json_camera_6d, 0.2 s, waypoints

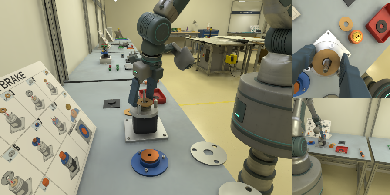R 8 -3 663, -6 78 63, 78 -36 52, 62. Base. Camera 376, 0 -92 -38
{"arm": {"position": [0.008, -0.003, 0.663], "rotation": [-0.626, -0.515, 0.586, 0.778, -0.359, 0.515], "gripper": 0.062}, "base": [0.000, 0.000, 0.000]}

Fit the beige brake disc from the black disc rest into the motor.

{"arm": {"position": [0.009, 0.008, 0.668], "rotation": [-0.626, -0.514, 0.586, 0.778, -0.359, 0.515], "gripper": 0.058}, "base": [0.000, 0.000, 0.000]}
